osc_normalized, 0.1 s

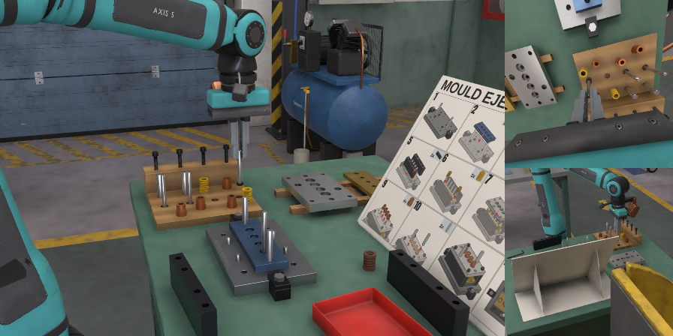R 416 217 112, 0 0 -100, -100 -1 0, 6. Camera 171 -744 431, 26 91 -34, 96 -27 -1

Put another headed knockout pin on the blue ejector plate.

[-0.015, -0.120, 0.073, 0.000, 0.000, 0.000, 0.99]
